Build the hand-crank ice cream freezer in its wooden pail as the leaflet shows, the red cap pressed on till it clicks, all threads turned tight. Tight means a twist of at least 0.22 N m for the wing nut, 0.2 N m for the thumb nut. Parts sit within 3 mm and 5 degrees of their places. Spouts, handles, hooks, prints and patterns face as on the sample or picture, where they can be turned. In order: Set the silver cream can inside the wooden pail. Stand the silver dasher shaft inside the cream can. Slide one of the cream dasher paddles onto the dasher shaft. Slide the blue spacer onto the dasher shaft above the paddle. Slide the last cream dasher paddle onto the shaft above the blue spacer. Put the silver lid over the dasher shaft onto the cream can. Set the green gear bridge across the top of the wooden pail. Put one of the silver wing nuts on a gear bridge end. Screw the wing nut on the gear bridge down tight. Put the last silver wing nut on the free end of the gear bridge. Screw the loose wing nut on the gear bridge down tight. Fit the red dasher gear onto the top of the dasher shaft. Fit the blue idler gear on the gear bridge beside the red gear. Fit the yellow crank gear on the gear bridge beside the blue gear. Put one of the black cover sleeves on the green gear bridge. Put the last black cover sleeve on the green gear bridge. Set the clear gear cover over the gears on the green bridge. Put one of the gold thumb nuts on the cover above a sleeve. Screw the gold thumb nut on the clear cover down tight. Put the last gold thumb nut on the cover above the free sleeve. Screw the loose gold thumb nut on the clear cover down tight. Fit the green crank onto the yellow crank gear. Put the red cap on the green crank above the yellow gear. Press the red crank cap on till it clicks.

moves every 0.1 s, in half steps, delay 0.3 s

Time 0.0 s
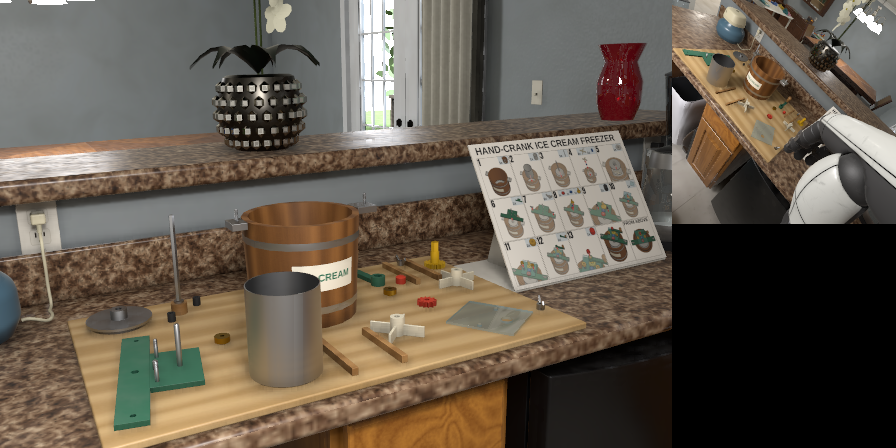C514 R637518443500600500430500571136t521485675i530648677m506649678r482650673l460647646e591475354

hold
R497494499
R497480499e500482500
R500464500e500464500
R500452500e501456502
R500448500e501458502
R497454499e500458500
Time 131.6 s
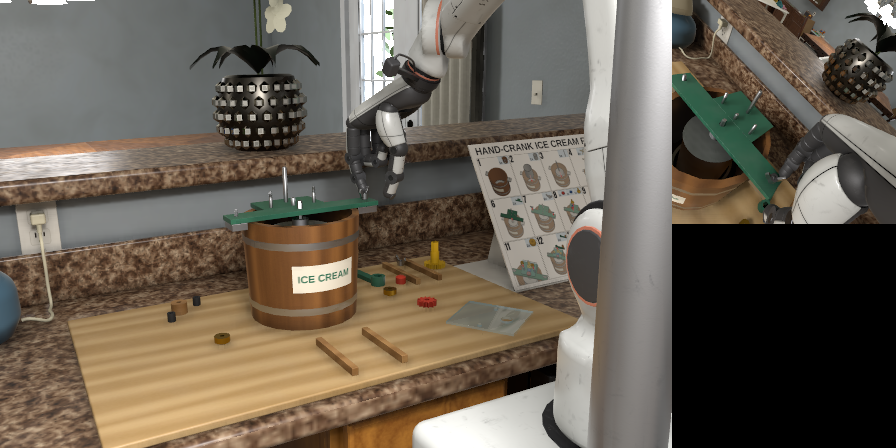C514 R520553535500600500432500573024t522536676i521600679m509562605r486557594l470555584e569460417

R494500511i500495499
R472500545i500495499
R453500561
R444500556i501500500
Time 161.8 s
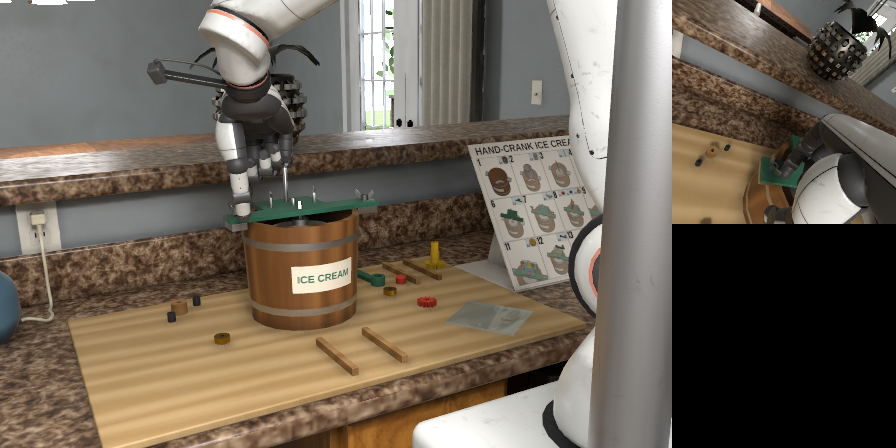C514 R465552501500600501493499600024t521535677i521599678m509562605r486558594l470555584e554460411

R494500579501492502500i500499500
R487498537501492502500
R483496494503494501500
R475494475503494501500
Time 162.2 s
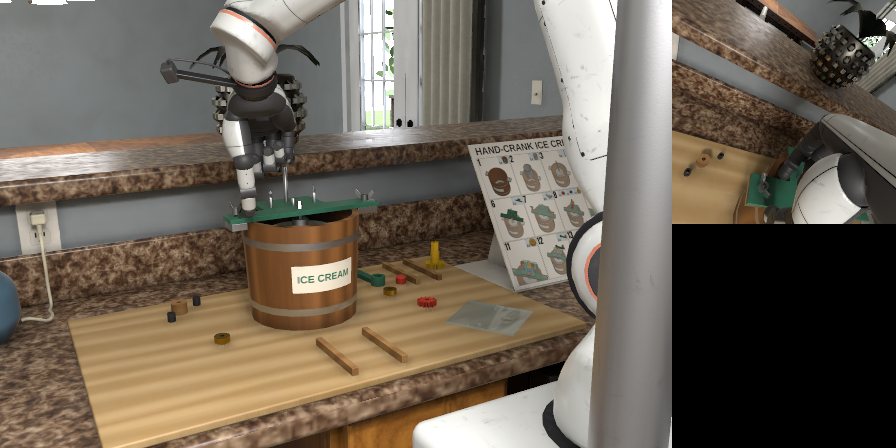C514 R464552515500600499489501599023t520535677i522597678m509562605r486558594l470555584e550463418

R471496481503494501500
R468498495501492502500t503499500
R468498506500492500500t504499500
R476498516500494500500t505501500
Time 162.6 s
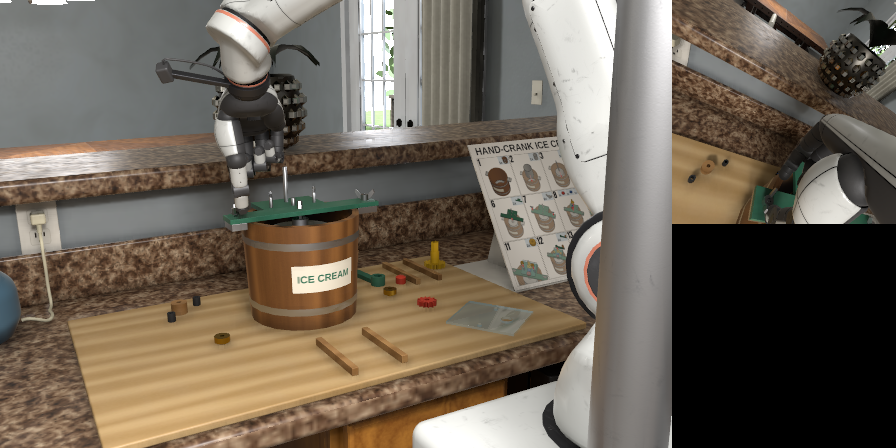C514 R459552513500600500484500599022t519536676i522597678m509562605r486558594l470555584e548463418

R484498521501494502500t505503500
R495498526501494502500t504505500
R503496518501494502500
R504498483501492502500t500506499
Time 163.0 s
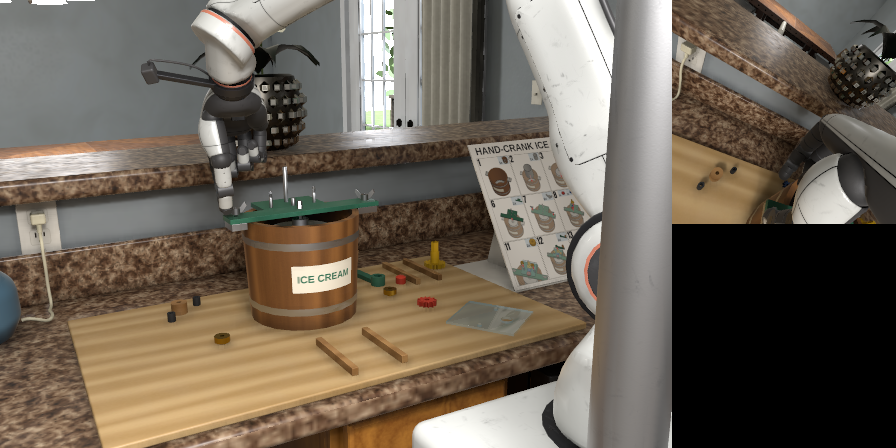C514 R453552517500600500477500597026t523532677i522597678m509562605r486558594l470555584e544465421

R508498443501492502500t499505499
R518498420500494500500t498502500
R527498421500494500500t498499500
R527498464500492500500t498498500
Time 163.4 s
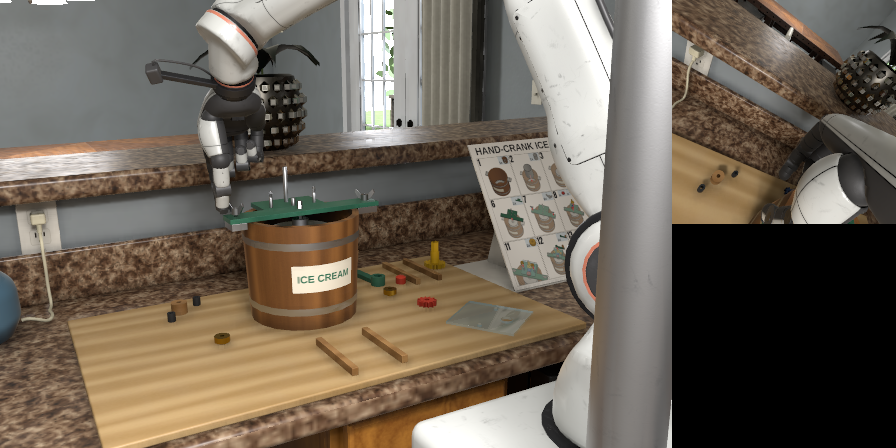C514 R453552513500600500472500596021t524537676i522597678m509562605r486558594l470555584e547464419

R523498508498492501500
R526500529497494499500i499500500
R531500525497494499500
R537498512498494501500i499503500
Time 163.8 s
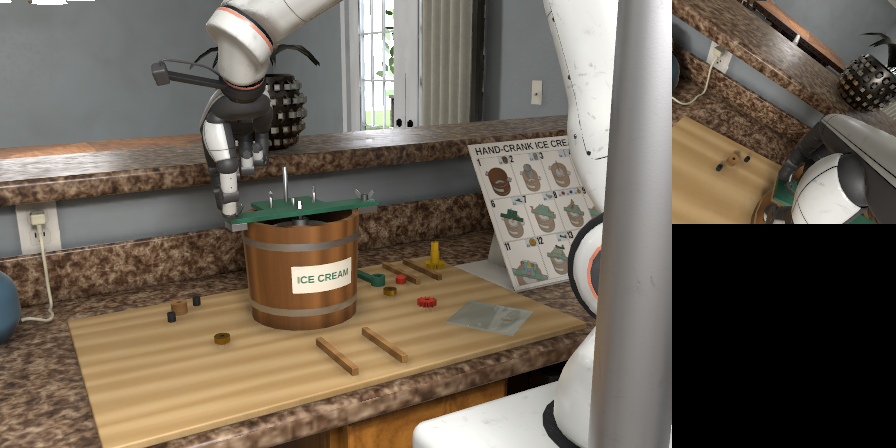C514 R458552504499600501467499594021t522536676i522596678m509562605r486558594l470555584e554461413

R539498500500494500500i499502500
R534498489500494500500i499501500
R526500479500494500500i499499500
R519498476500494500500i499497500
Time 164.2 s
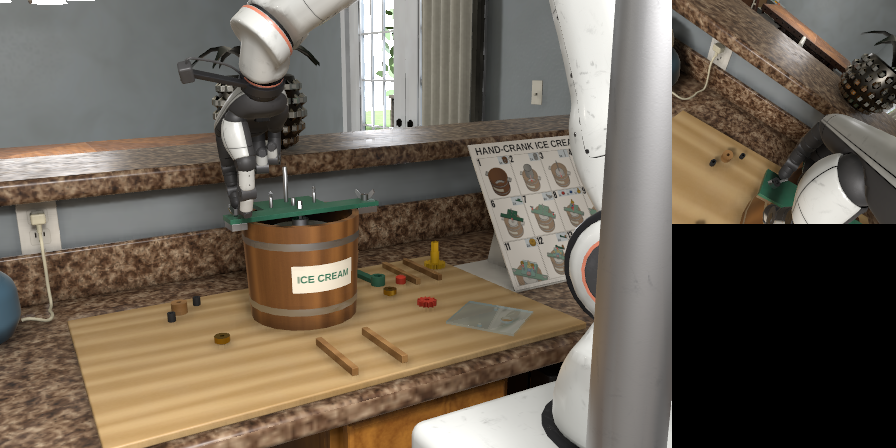C514 R464552507499600500462500593023t522536676i522599678m509562605r486558594l470555584e557460412

R508498482499492498500
R498500516499492498500i500495499
R489500554500494500500i501494499
R473500575500494500500i501497499
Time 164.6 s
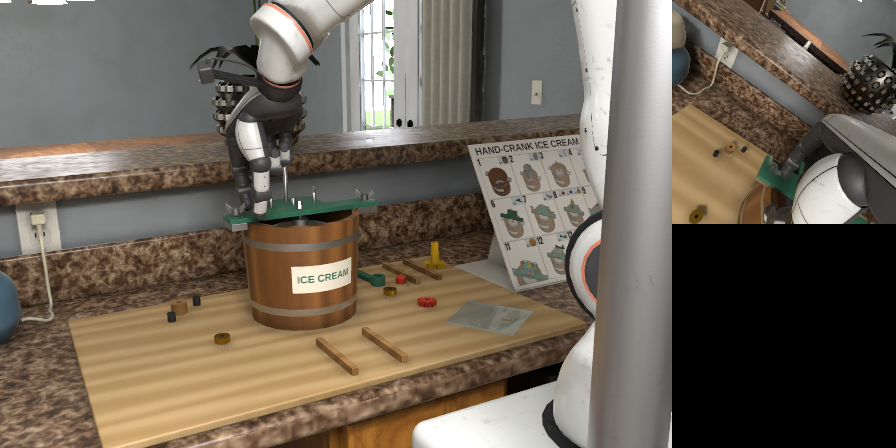C514 R468552503500600500456500590024t522536676i520600679m509562605r486558594l470555584e561459409

R463498570500492500500i500499500
R472498528501492502500i500501500
R486496486501494504500
R487494466503494503500
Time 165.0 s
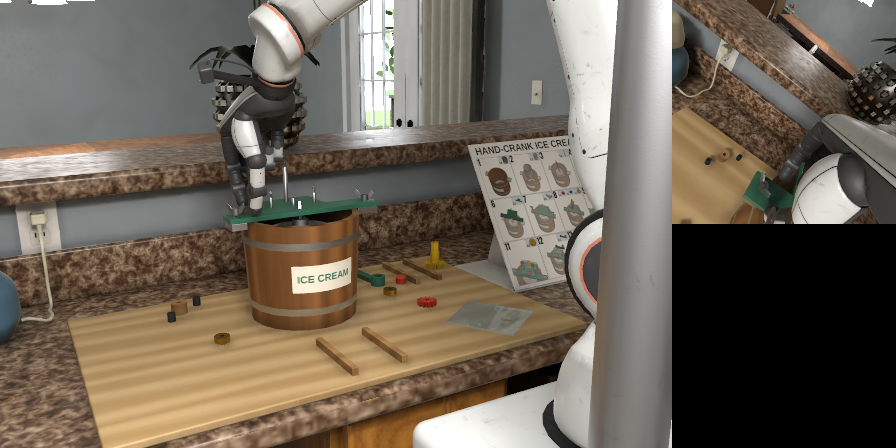C514 R461553518501600499451501587023t520535676i521597678m509562605r486558594l470555584e553462419

R480496471501494502500
R485498484t504499501
hold
hold
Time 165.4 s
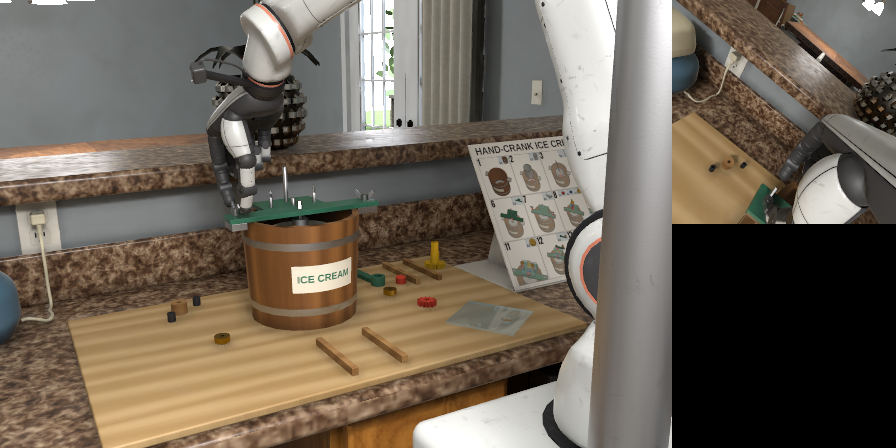C514 R458552513500600500447500585022t519536676i522597678m509562605r486558594l470555584e553462418

Rt504501500
R501498497500500500500
R488498496500498500500t504502500
R473498497500494500500
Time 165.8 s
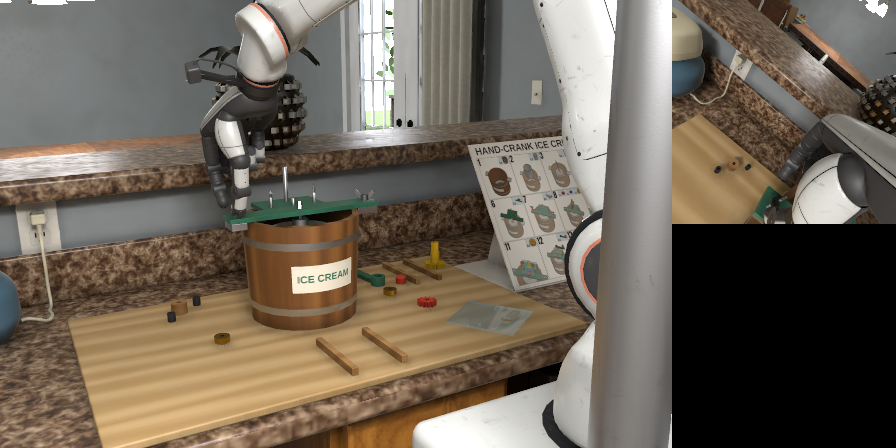C514 R457553512500600500447500585023t521535677i522597678m509562605r486558594l470555584e552462418

R470498505500492500500
R477498513500494500500
R486498520501494502500t502504499
R496498517501492502500t500504499
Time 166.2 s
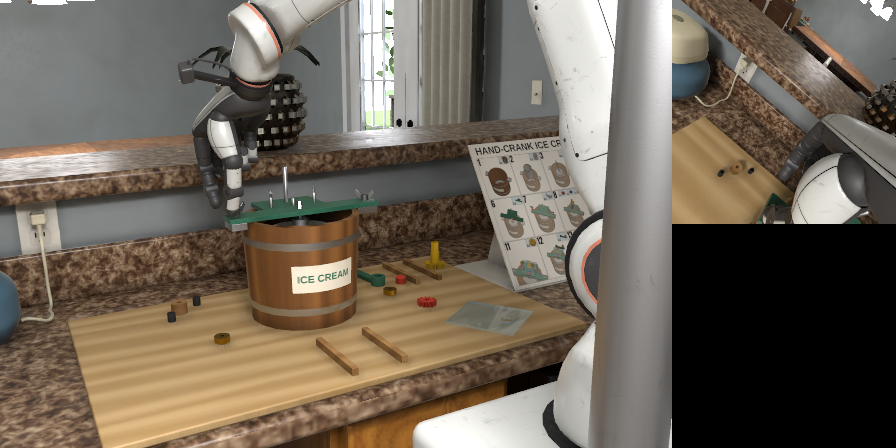C514 R453553512500600500444501583025t523534677i522597678m509562605r486558594l470555584e549463420

R511498485501492502500t499505498
R527498449501494502500t498504499
R546496431501494502500t498501500
R555498438500494500500t498498500
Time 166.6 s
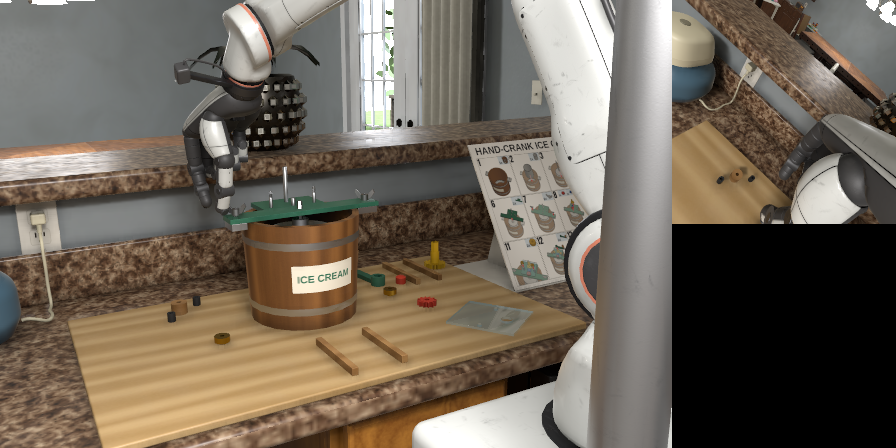C514 R451553514500600500439501579022t524537676i522597678m509562605r486558594l470555584e549464421

R540500476500492500500t498498500
R517500515499492498500t499498500
R512500532497492499500
R519498531497494499500
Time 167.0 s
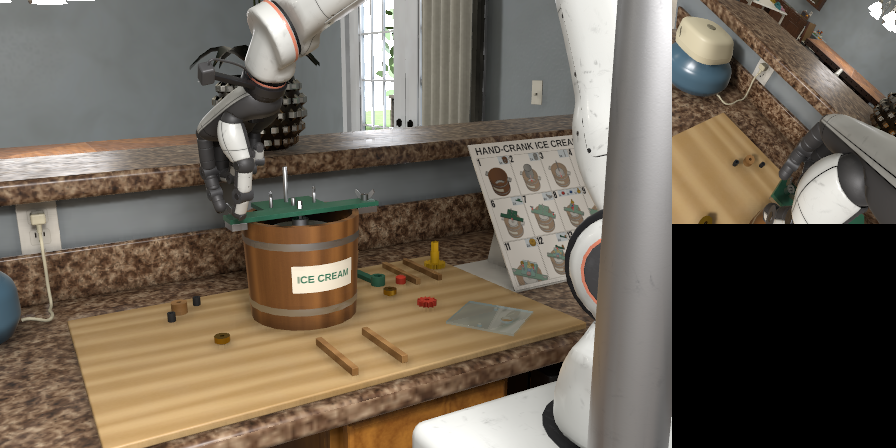C514 R460553503499600501434498575022t522536676i522597678m509562605r486558594l470555584e558460412

R530498523500494500500
R535498512500494500500i499502501
R537498501500494500500
R533500492500494500500
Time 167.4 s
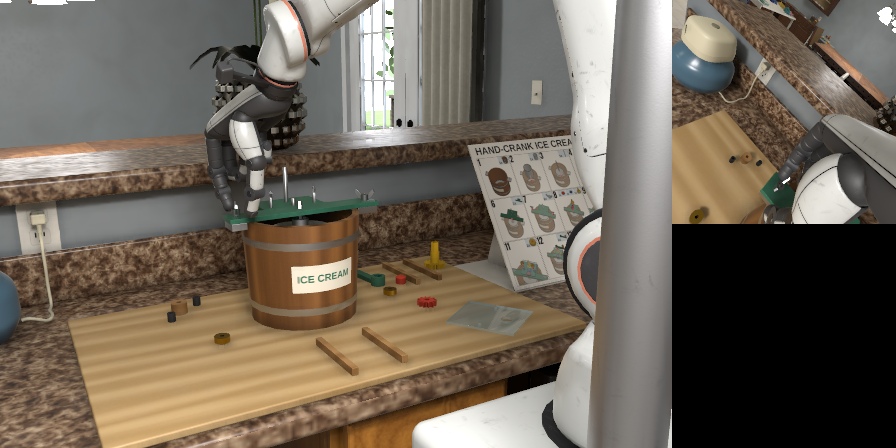C514 R463553508500600500431500572022t522536676i522597678m509562605r486558594l470555584e558460414

R526498484500494500500i499496499
R513500484500492500500
R492500512499492498500i500494499
R470498544499494498500
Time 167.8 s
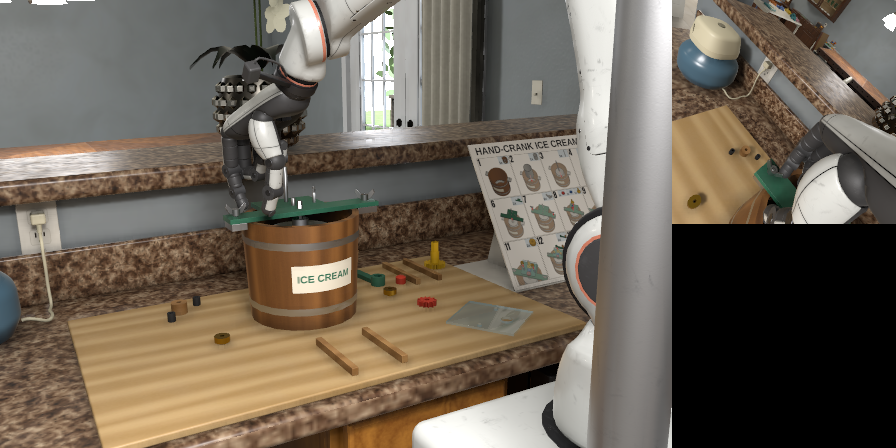C514 R469553507499600500427499569024t521536676i521601679m509562605r486558594l470555584e561459412

R448498559500494500500
R440500549498492501500i501500500
R461498515501492502500i500501500
R490498480501494502500
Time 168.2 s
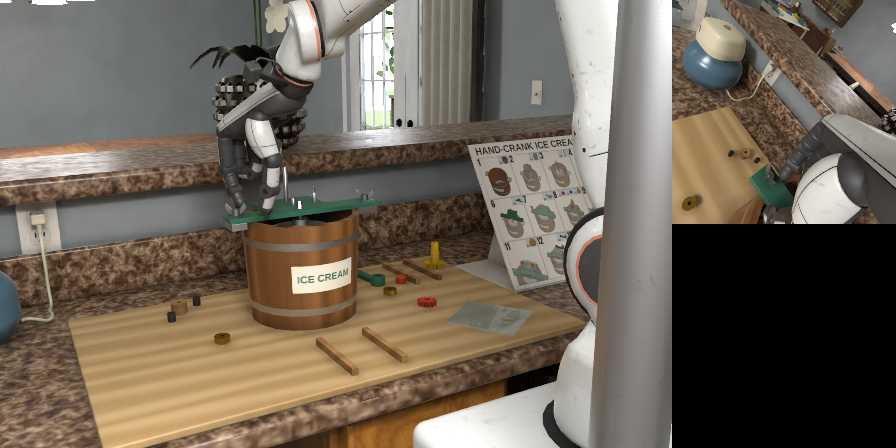C514 R463553514500600500424500565022t521536676i521596678m509562605r486558594l470555584e555462419

R501494463501494504500
R491496465501494502500t503500501
R481498473500494500500
R474500482500494500500t504500501
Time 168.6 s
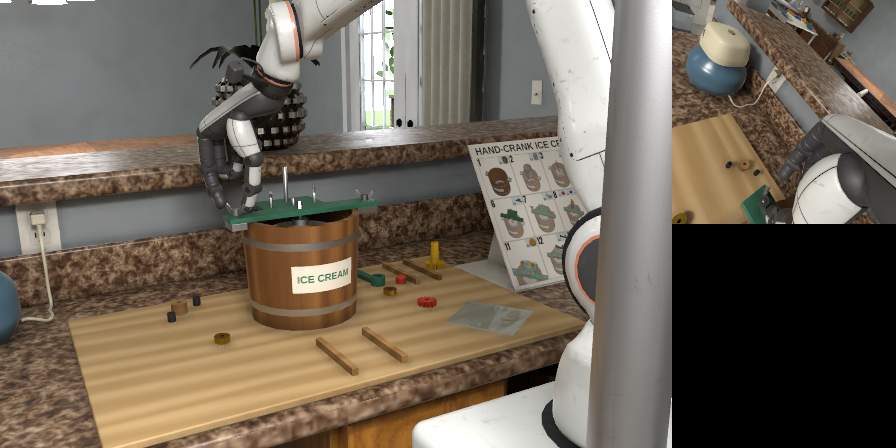C514 R457553513500600500420500559022t519536676i521597678m509562605r486558594l470555584e553463421

R471498492500492500500
R473496502501492502500t504503500
R479498512501494502500t503505499
R490498512501494502500t502506499
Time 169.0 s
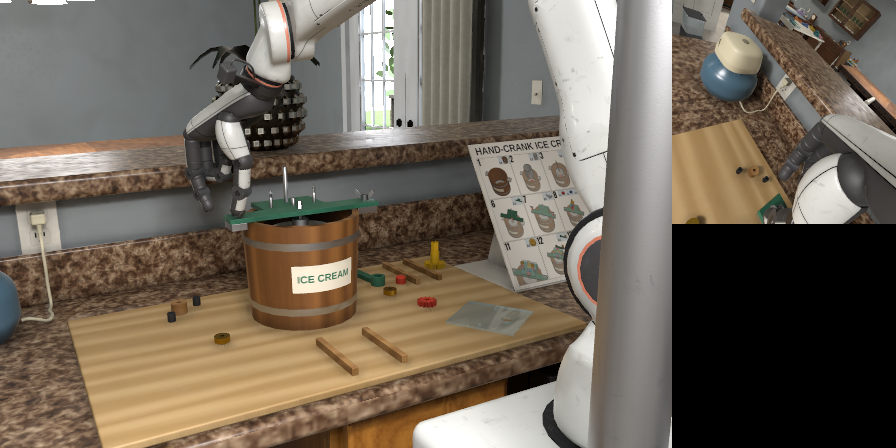C514 R451553510501600500416500555026t521532678i521597678m509562605r486558594l470555584e551464422

R515498488501494502500
R545498461500494500500t499506499
R569496452500492500500t498501500
R576498462498492501500t498499500
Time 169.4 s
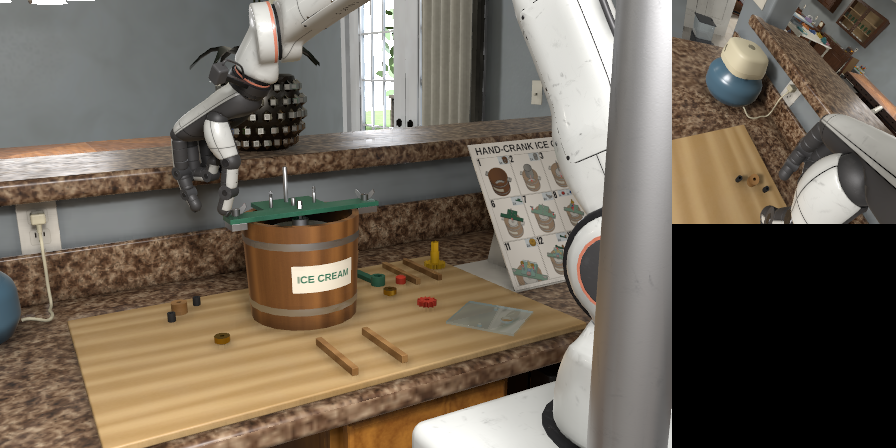C514 R450553510500600500414500551022t524536677i521597678m509562605r486558594l470555584e550464423

R546500491498492501500t498498500
R510500520497492499500t499498500
R500500532497494499500
R505500535499494498500
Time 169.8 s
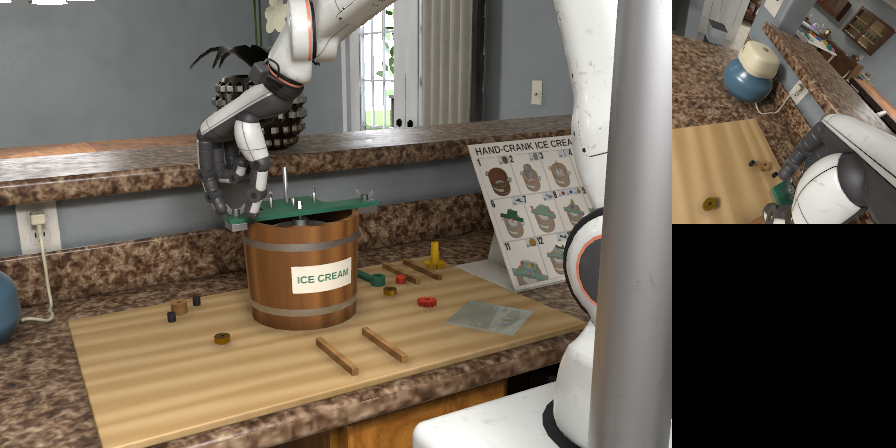C514 R462553503499600501411499546021t522537677i522597678m509562605r486558594l470555584e558460416

R506498521i499503500
R505498509
hold
hold
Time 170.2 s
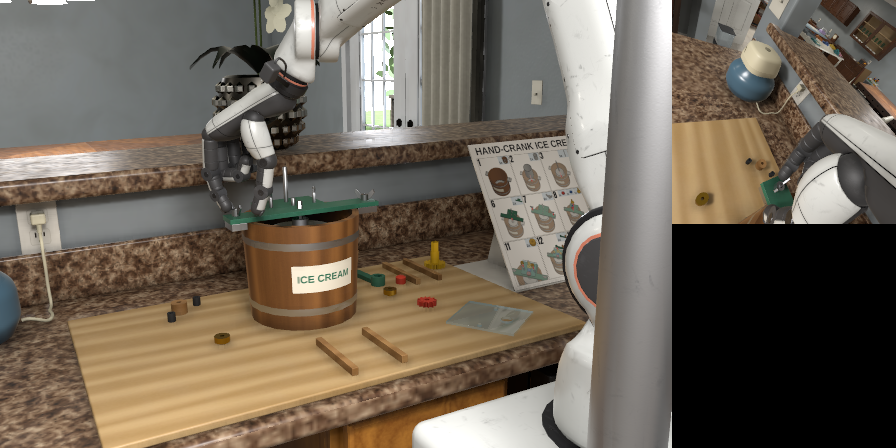C514 R462553509500600500409500542022t522536677i522597678m509562605r486558594l470555584e556462420

R516498509501498502500
R528498517501494502500
R533498513500494500500
R533498502500494500500i499498500
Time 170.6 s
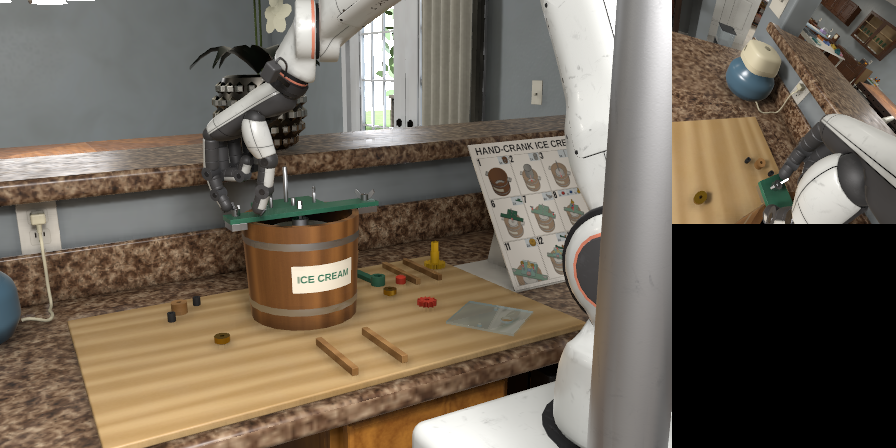C514 R463553510500600500409500541023t522536677i522598678m509562605r486558594l470555584e556462421

R529498491500492500500
R519498488500492500500i500496500
R488500507500494500500i501494500
R455500528500494500500i501494499
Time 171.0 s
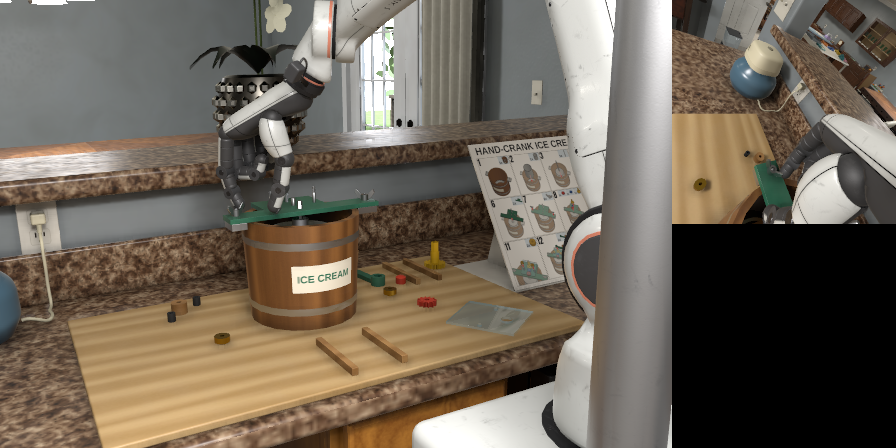C514 R469553511499600501407499536024t522536677i520601679m509562605r486558594l470555584e558462420

R429500532497492499500
R427498522500492500500i500501500
R459498499501494502500
R499496475501494502500
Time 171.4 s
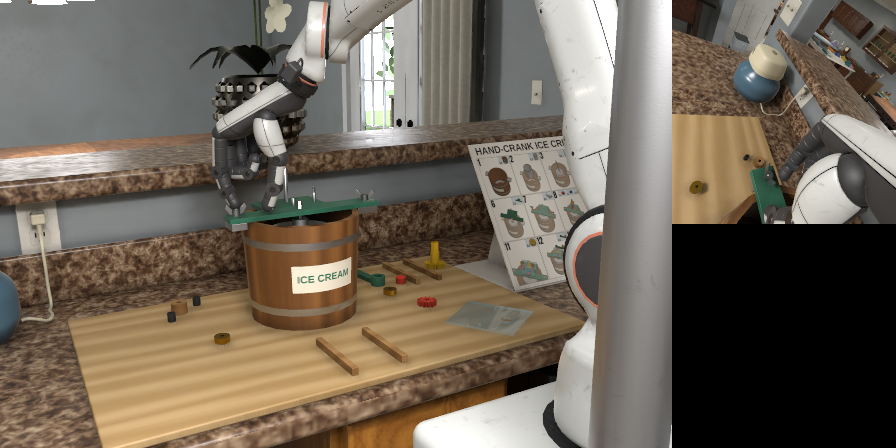C514 R461553516500600500405500531021t522536677i522595678m509562605r486558594l470555584e552465428

R512496463501494502500
R503496463501494502500
R492498467500492500500t503499500
R483498472500492500500
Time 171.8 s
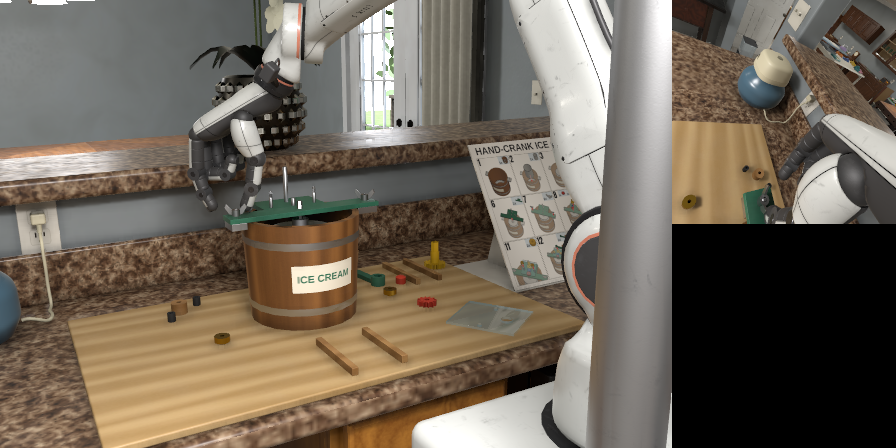C514 R457553512500600500403500525022t519536676i522597678m509562605r486558594l470555584e551466428

R476498481498494501500t505501500
R472498489498494501500
R475498501500494500500t504504500
R485498506501494502500t502506500
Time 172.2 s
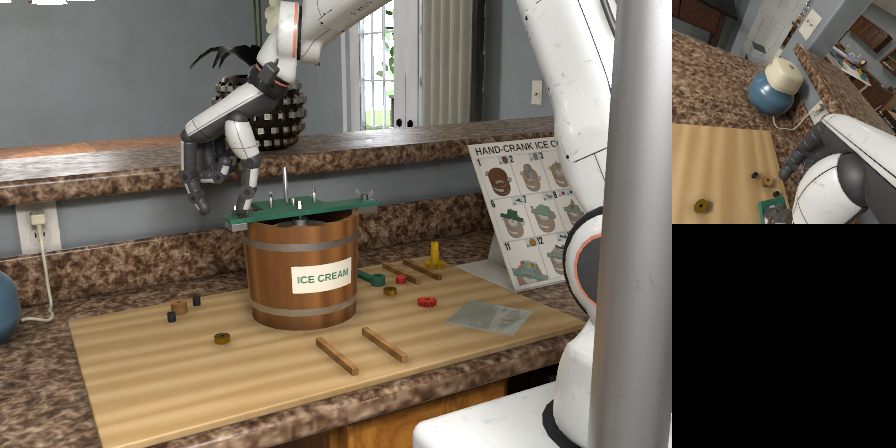C514 R453553507500600500402500520026t520532677i522597678m509562605r486558594l470555584e550465427

R519498493501492502500t500506499
R556498478500492500500t499506499
R583496481501494502500t498501500
R585498493498494501500t498499500
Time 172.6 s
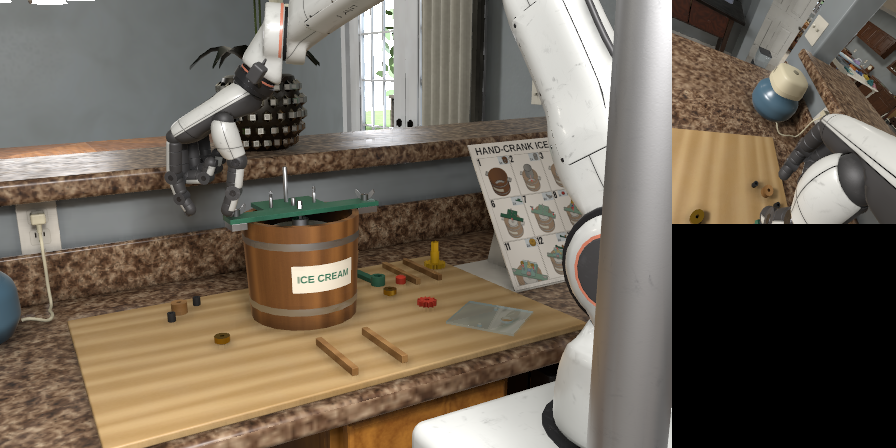C514 R452553506500600500401500514021t524537677i522597678m509562605r486558594l470555584e548466428

R546498508497492499500t498498500
R500500522499492498500
R486500531499492498500
R494500534499494498500
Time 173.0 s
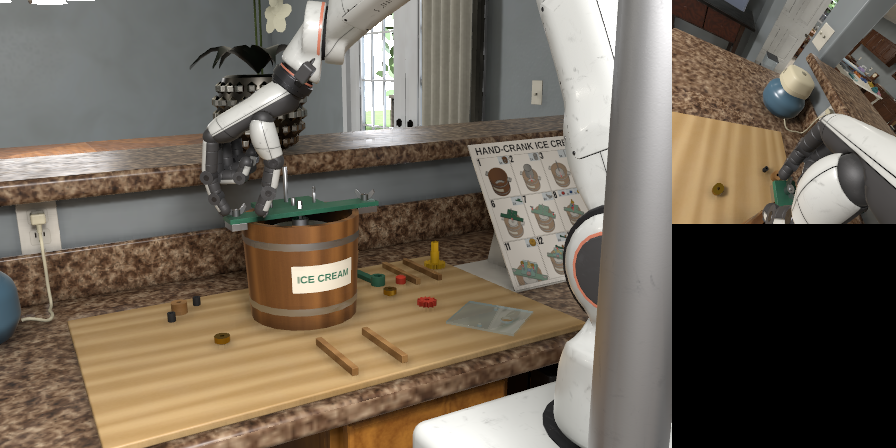C514 R465553505499600500400499509021t522537677i522597678m509562605r486558594l470555584e555463424

R508498533500494500500i499502500
R518498530500494500500
R526498522500494500500
R529498514500494500500i499499499
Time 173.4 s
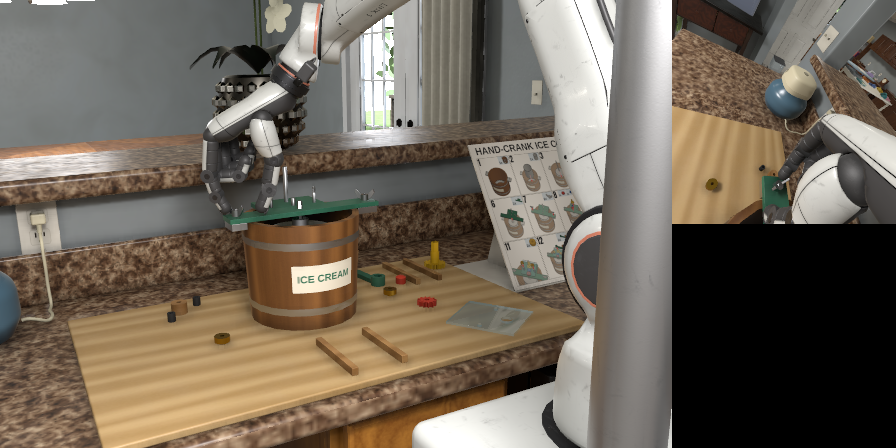C514 R463553511500600500400500503022t522536677i522598678m509562605r486558594l470555584e552466431

R531498503500494500500i499498499
R522498496500494500500i500496499
R485498501502492499500i500495499
R447500507500492500500i500494499
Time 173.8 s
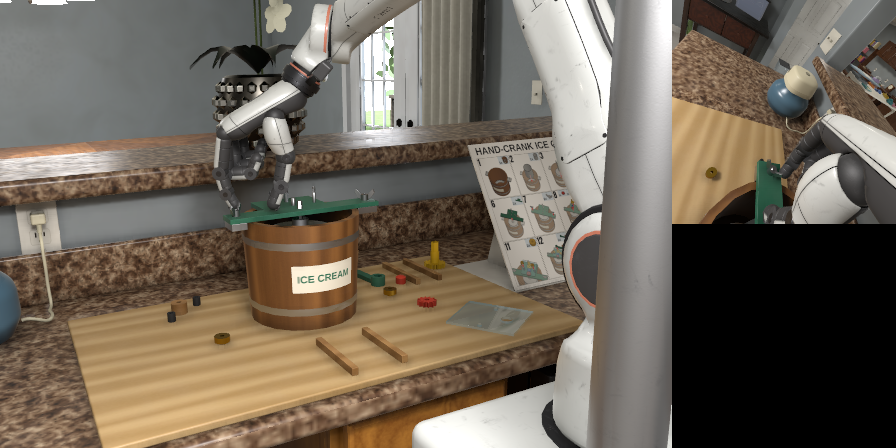C514 R469553515499600500400499498024t522536676i521601678m509562605r486558594l470555584e553467433

R422502502499494498500i500498500
R422500492500494500500
R462496480501492502500
R508496476501492502500i500500501
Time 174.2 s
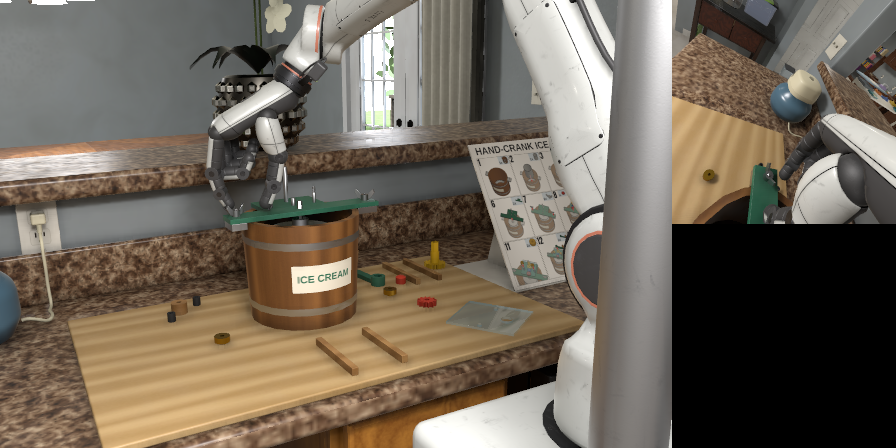C514 R459554516500600500400500493022t522536676i521597677m509561605r486558594l470555584e547471438

R523496472501494502500
R518496469501494502500
R511498479t503498500i500499499
hold
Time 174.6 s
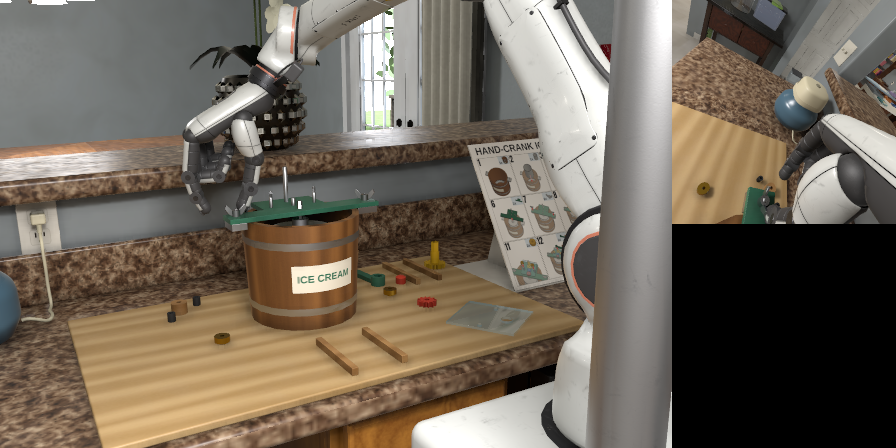C514 R456553511500600500401500487021t519537676i521598679m509561605r486558594l470555584e546471436

Rt504500501
hold
Rt503499500i500499500
R504498499500494500500t501500500i500493501
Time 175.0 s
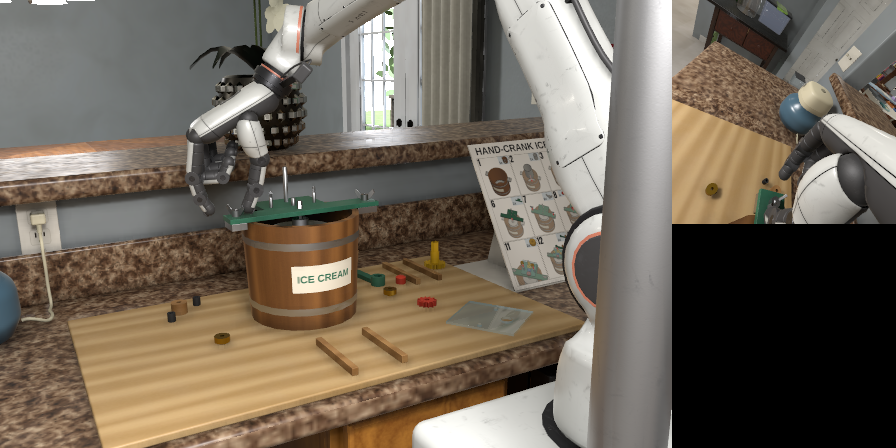C514 R457553509500600500401500485023t520535677i522597678m509562605r486558594l470555584e547470435

R506498500498490501500i500490501
R510500503498488501500t501503500i500500499
R510498505500486500500t501512499i501497498m500500498r500500498l500500499
R510498503500486500500t501517497i501492497m500499495r500500496l501500496
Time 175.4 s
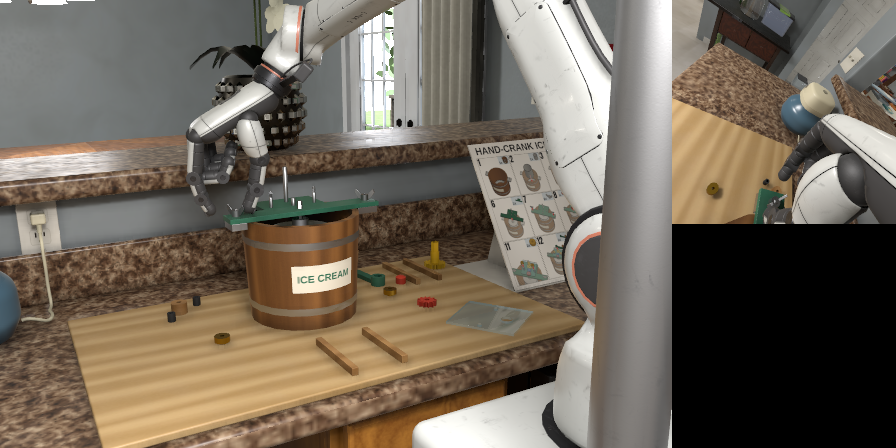C514 R457554509500600500402499480020t521534677i522589679m509562605r486558594l470555584e547470436

R510500503500488500500t501516497i501488498r500500496
R509500501500488500500t500496500i499502501m500500502r500500502l500500502
R506498500499488498500t500493501i499503502
R504498500499492498500t500498501i499504501m500501503r500500502l500500502
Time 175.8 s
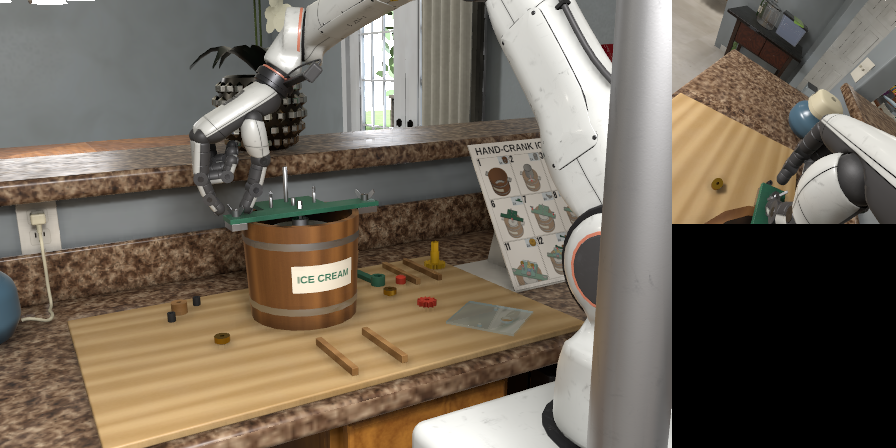C514 R459554510499600500404499471003t522547675i523583676m509561601r486557590l470555581e546472439

Rt501508499i501494499m500501497r500500497l500501497
Rt500501501i500499501m500500501r499500500l501500500
Rt499499501i499502501l500500501
R502498499500502500500t499503499i500498499m499500501r500500501l500500501
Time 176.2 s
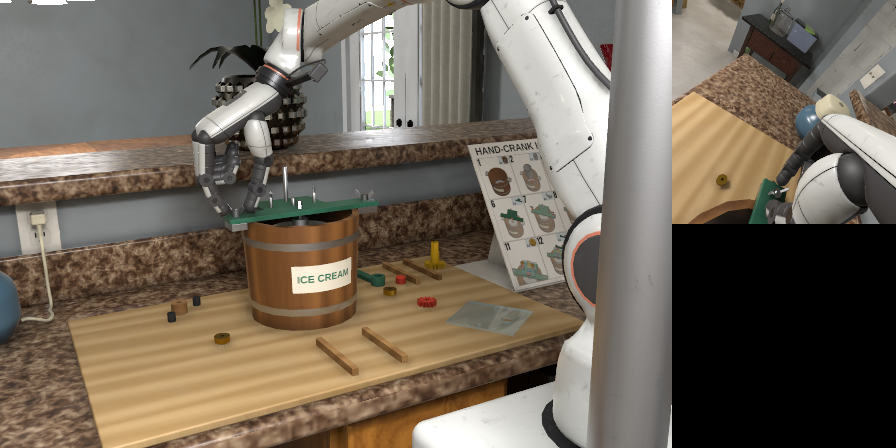C514 R459554510500600500406500466004t522548675i523584677m509562603r486557591l470556582e545474441

R502500499501516502500t499504500i500498500m499500501r500500501l500500501
R504500499501530502500t500507498i501493498m500500499r500500499l501500500
R503498497500536500500t502514496i503485495m500500496r500500496l501501497
R501498497500538500500t502517494i503481493m500500495
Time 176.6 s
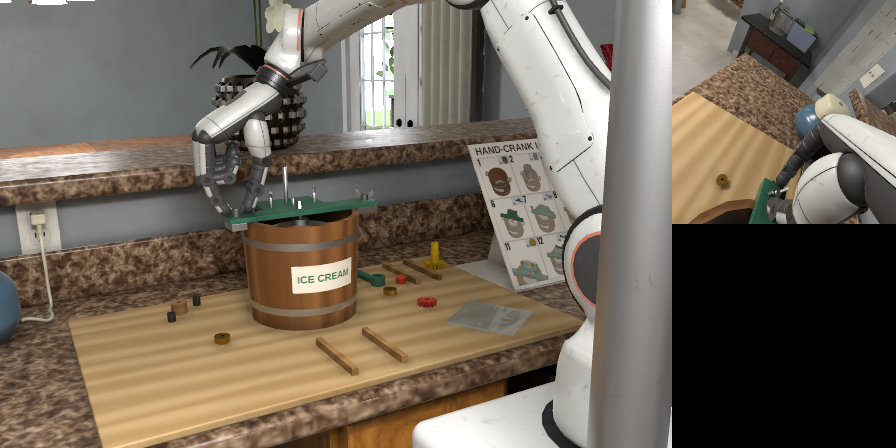C514 R459554510500600500404500473002t521549676i522583678m509562605r486557593l469555584e546473440

R504498499503536501500i502484495m500500495r500500496l501501496
R504498499503536501500t503517495i502485495m500500496r500500496l501501497
R504498499502538499500t503515495m500500496r500501496l501501497
R504500499500538500500t503513496i502487495m500500496r500501496l500501497
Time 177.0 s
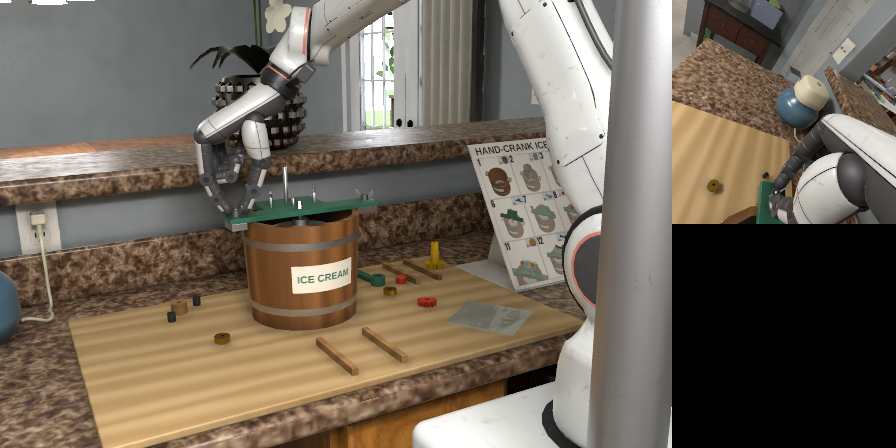C514 R459554510500600500400500501000t520552675i523580677m509562600r486557589l470557580e549468433

R503500497501536502500t503510497i502490496m500500496r500501496l500501497
R503500497503538501500t502508498i501492497m500500496r500501496l500501497
R503500497502538499500t502507498i501494498m500500496r500501496l500501497
R503500497502536499500t502506498m500500496l500501497
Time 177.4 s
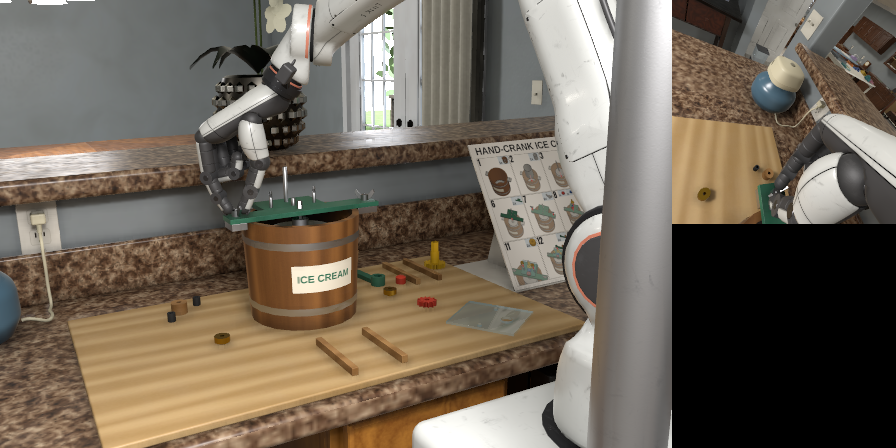C514 R459554510499600499404500529000t521551675i523580677m509562595r486558584l470558576e553464426

R504500499502536499500i501494498m500501496r499502498
R504500499500538500500r499502498
R504500499500538500500m500501498
R503498497502536499500t503507498i501493498
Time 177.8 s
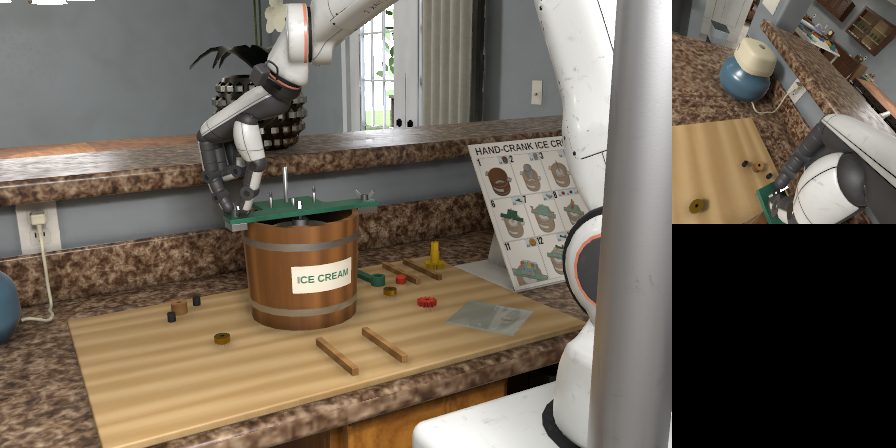C514 R460554510500600500414500551000t520551675i523580677m509563591r486559580l469559573e554462420

R503500497502536499500t503508498i501492498
R504500499502538499500
R504500499501538497500t504508498i501492497
R501500497501538497500t504507499i501494498
